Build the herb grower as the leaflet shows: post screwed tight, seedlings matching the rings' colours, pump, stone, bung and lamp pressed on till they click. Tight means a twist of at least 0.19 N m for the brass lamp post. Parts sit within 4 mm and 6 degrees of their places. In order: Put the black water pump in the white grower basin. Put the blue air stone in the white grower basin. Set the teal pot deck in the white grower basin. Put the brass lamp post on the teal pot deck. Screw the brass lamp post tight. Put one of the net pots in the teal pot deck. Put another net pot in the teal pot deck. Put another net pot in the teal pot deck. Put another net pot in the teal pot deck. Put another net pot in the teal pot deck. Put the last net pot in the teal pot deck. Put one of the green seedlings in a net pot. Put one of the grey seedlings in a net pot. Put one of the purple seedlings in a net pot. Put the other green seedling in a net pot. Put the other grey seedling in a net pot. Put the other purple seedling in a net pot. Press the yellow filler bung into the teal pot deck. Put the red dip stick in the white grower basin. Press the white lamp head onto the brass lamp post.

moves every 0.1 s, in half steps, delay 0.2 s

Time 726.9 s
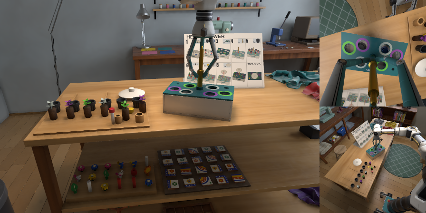C524 R544564468499600499429500570019t500485698i514507699m487510699e550477376

R501496498501578498500i468486485m527481487
R501496498500564500500
R501496498500558500500
R501496498500558500500
R501496498500556500500
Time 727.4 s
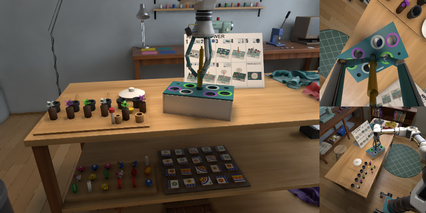C524 R544564468499600499485500599019t500484698i514507699m487509699e550477376

R499496497500546500500i467488485m525480487
R499496497500532500500
R498496496500492500500i465491485m523478487
hold
Rm522477487
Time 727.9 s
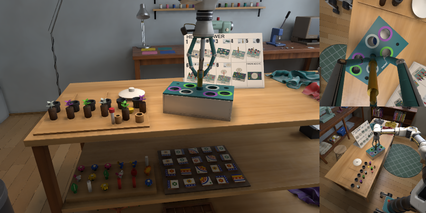C524 R544564468499600500518501598019t500484698i516505699m489510698e550478376

hold
R499496497
R499496497500504500500
R499496497500510500500
R499496497500518500500t501521492i465490485m524477487
R499496497500522500500
